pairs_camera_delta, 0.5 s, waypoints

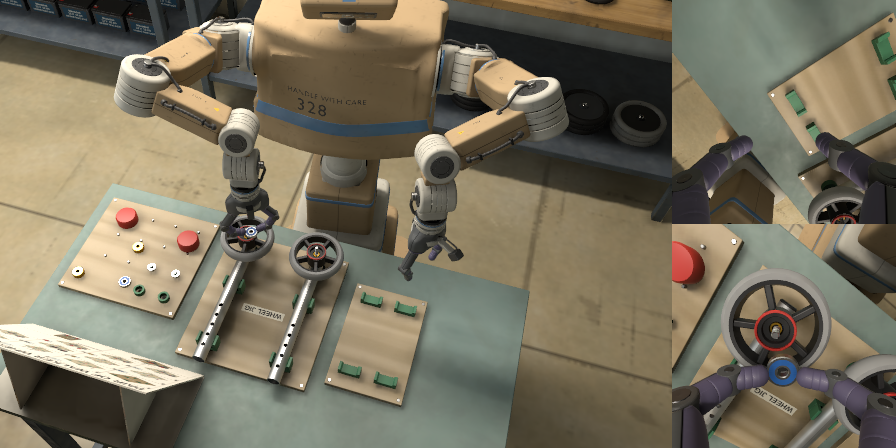R -190 19 1497, -2 59 81, 96 -22 18, 22, tips 0 -20 130, 0 18 131. L 178 87 1393, -1 59 81, -73 54 -41, 57, tips 0 37 146, 0 -36 147. Base. Camera 1344, 1 -59 -81

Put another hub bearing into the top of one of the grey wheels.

R: position x=+118 y=+30 z=-18 rotation rx=-0.3 ry=+0.3 rz=-0.2 grip=-15 thumb thumb_x=+0 thumb_y=+6 thumb_z=-3 index index_x=+0 index_y=-9 index_z=-4 | L: position x=+1 y=+0 z=+0 rotation rx=+0.0 ry=-0.1 rz=+0.0 grip=+1 thumb thumb_x=+0 thumb_y=+0 thumb_z=+0 index index_x=+0 index_y=-1 index_z=+0 | base forward=+0 left=+0 turn_left=+0.0
